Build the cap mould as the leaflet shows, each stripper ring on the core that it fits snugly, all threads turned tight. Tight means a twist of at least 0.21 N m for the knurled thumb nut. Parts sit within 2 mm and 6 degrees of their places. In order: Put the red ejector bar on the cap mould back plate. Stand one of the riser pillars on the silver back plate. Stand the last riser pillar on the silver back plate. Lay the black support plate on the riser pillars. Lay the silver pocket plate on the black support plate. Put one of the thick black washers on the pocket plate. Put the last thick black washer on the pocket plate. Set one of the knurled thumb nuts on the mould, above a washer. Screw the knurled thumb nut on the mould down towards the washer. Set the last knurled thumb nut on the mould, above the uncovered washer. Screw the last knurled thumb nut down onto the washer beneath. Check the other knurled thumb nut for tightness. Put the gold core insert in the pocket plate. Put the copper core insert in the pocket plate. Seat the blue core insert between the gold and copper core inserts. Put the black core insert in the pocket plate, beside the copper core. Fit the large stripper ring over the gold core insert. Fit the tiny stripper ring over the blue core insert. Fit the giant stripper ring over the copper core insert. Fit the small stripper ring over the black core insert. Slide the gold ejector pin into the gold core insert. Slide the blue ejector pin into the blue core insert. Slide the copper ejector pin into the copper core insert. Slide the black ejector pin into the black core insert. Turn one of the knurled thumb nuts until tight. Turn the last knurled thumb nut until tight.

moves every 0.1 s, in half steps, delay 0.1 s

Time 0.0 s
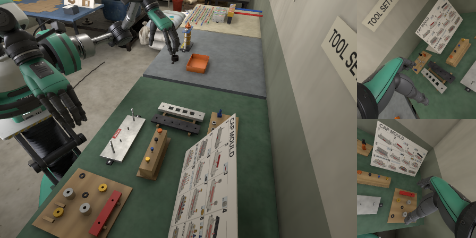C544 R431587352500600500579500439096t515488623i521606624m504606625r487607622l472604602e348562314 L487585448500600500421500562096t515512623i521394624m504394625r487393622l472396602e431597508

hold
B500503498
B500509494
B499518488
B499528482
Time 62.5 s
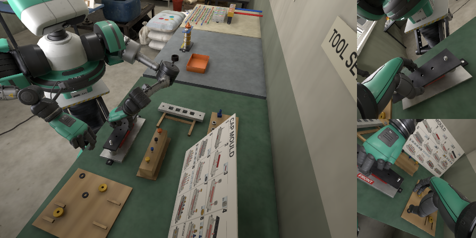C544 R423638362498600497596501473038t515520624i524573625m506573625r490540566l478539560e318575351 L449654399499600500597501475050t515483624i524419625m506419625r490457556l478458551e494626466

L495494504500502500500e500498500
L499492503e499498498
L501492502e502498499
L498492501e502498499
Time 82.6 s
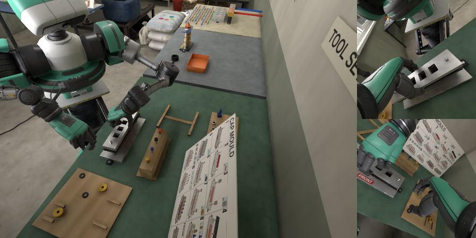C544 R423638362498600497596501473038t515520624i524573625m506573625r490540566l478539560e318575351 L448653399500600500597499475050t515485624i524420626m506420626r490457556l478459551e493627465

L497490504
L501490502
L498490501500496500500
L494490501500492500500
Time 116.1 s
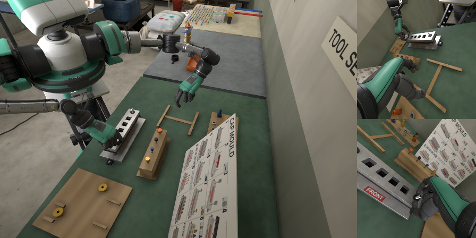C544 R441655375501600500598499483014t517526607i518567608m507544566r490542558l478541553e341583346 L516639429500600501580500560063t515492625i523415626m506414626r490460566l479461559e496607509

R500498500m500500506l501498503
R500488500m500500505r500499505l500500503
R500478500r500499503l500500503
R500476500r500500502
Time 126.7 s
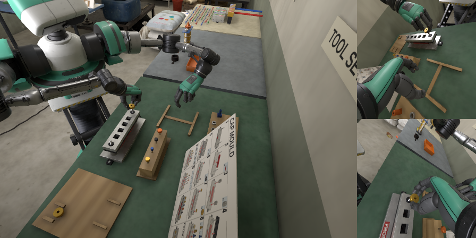C544 R454643423501600501551499586021t515529624i524565625m506566625r490543556l478542551e374588353 L516639429500600501580500560063t515492625i523415626m506414626r490460566l479461559e496607509

R498510501
R498508501
R498506501
R498506501
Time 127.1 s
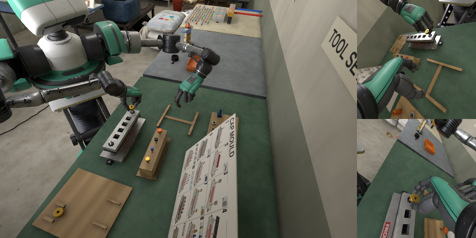C544 R454645423501600501551499586021t515529624i524565625m506566625r490543556l478542551e374589353 L516639429500600501580500560063t515492625i523415626m506414626r490460566l479461559e496607509

R500504500501500502500
hold
hold
R498504501
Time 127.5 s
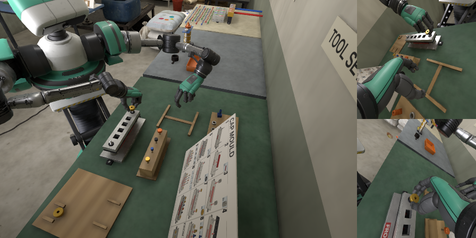C544 R454646423500600501551499586021t515529624i524565625m506566625r490543556l478542551e375589353 L516639429500600501580500560063t515492625i523415626m506414626r490460566l479461559e496607509

R498510501
R500512500
R499510498
hold
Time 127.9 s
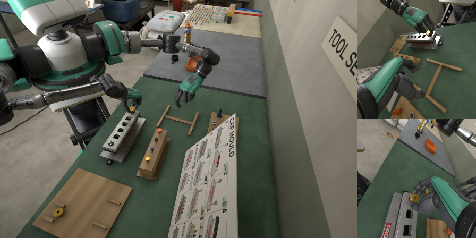C544 R454648423500600501551499586021t515529624i524565625m506566625r490543556l478542551e375591353 L516639429500600501580500560063t515492625i523415626m506414626r490460566l479461559e496607509

R497502499t502521493i498488497
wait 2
R498500501500528500500e489460501
R498500501498556501500e485414510
R498500501498568501500
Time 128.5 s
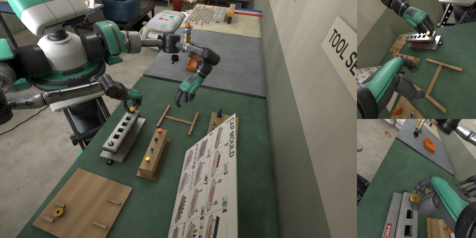C544 R454648423501600501563499578021t515529624i524565626m506566625r490543556l478542551e373582354 L516639429500600501580500560063t515492625i523415626m506414626r490460566l479461559e496607509

R496500502500568500500
R496500502500564500500e501442524
R496500502500562500500e505492506
R498500501500554500500t502513497i498493498m500492498e513522498
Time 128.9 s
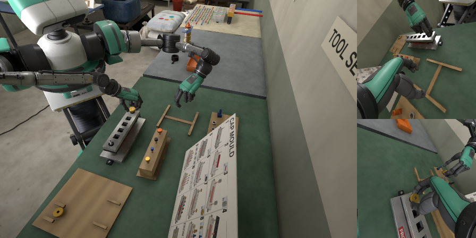C544 R454648424500600501592499540021t514529624i524565626m506567625r490543556l478542551e373570358 L516639429500600501580500560063t515492625i523415626m506414626r490460566l479461559e496607509

R498500501500530500500t501502500i500499500m500498500
Rt500499500i500501500m500501500
Rt500499500i500501500m500501500
Rt500498500i500502500m500502500
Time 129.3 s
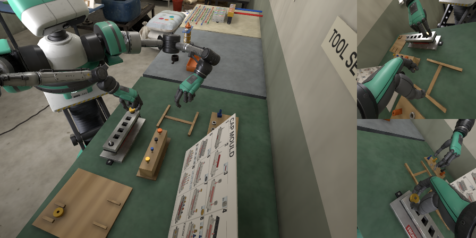C544 R454648424501600501598499522025t514528625i524567626m506568626r490543556l478542551e374572358 L516639429500600501580500560063t515492625i523415626m506414626r490460566l479461559e496608509

Rt500498500i500502500m500502500
Rt500493499i500507499m500507499r500498502l500499502
Rt501490500i499511499m500511499r500499504l500499503
Ri499508500m500508500r500498507l501498506
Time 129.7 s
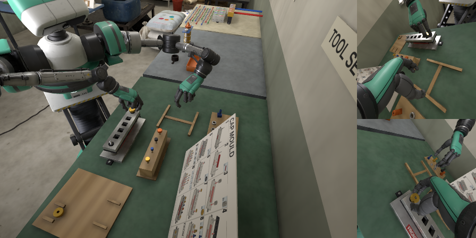C544 R453648424501600501598499522038t514522624i524574625m506575625r490542557l478541552e374572358 L516639429500600501580500560063t515492625i523415626m506414626r490460566l479461559e496608509

Rm500502500l501499503
Rr500499503
Ri500499500r500500502l500500502
R500498500r500500502
R502496499
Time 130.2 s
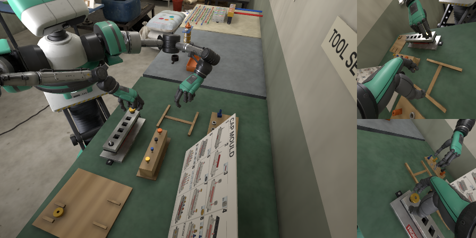C544 R453648424501600501598499522046t515517625i523578626m506578625r490541563l478540556e374572358 L516639429500600501580500560063t515492625i523415626m506414626r490460566l479461559e496608509

Rr500500502l500500502
R500498500
Rl501500501
Rl501500501
hold
Rl500499501
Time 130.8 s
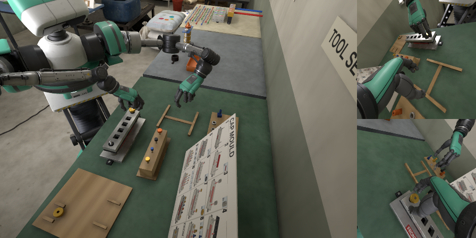C544 R454648424501600501598499522046t515517625i523577626m506578625r490541566l479539559e374572358 L516639429500600501580500560063t515492625i523415626m506414626r490460566l479461559e496608509

hold
R507500501
R525502506499500498500
R534502510
R524502517
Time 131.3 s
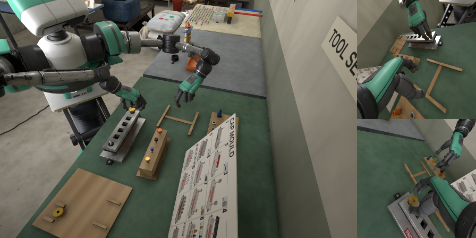C544 R458648425501600500598499522050t515512625i523577626m506578625r490541566l478539560e378573360 L516639429500600501580500560063t515492625i523415626m506414626r490460566l479461559e496608509

R514500520
R516500519t502509500
R523498515t502512499
R527498505t500514499
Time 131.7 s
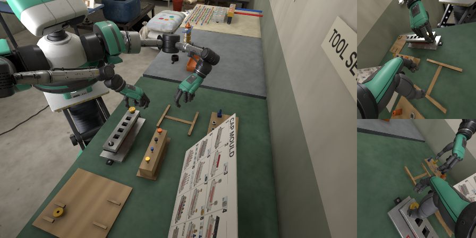C544 R460648428501600500598499522055t518507625i523577626m506578625r490541566l478539560e382574362 L515639429500600501580499560063t515492625i523415626m506414626r490460566l479461559e496608509

R526500494t497516499
R523500482t494513499
R515500475t492511499
R506500471t490505499
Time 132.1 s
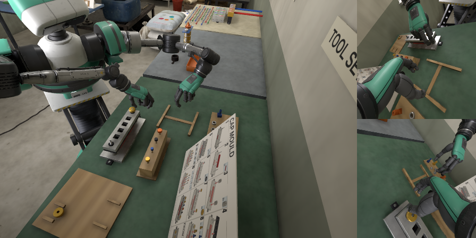C544 R465648427501600500598499522037t518525624i523577626m506578625r490541566l478539560e383575363 L516639429500600501580500560063t515492625i523415626m506414626r490460566l479461559e496608509

R494500474500500500500t493499500
R486500480t496496500
R480500490t498494501e481494489
R477500498t500491501e487490495
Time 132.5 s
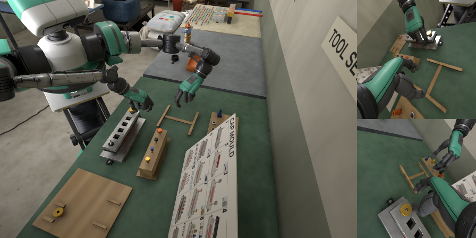C544 R463648422501600500598499521036t510526623i523577626m506578625r490541566l478539560e379575360 L516639429500600501580500560063t515492625i523415626m506414626r490460566l479461559e497608509

R476500505t502490501
R478502515t505488502
R483502524t508488502
R491500531t511491502
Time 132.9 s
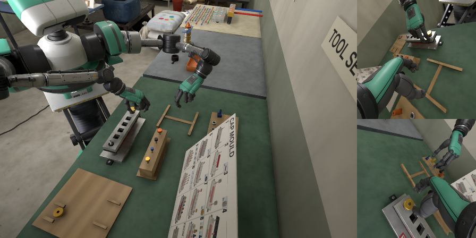C544 R459649423501600500598499522048t505514624i523577626m506578625r490541566l478539560e378574360 L516639428500600501580500560063t515492625i523415626m506414626r490460566l479461559e496607509

R502498530t513497501
R512498525t512503500
R521498516t509508500
R525500506t504510500
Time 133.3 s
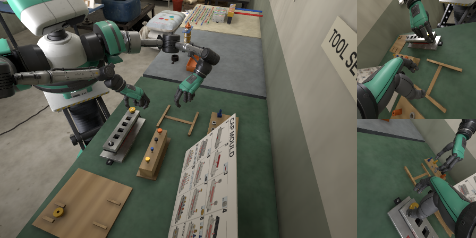C544 R461648428501600500598499522054t521508624i523577626m506578625r490541566l478539560e382574362 L515639429500600501580500560063t515492625i523415626m506414626r490460566l479461559e496607509

R524500495t500510500
R520500486t497508500
R512500479t495506499
R505500473t493504500e490498494
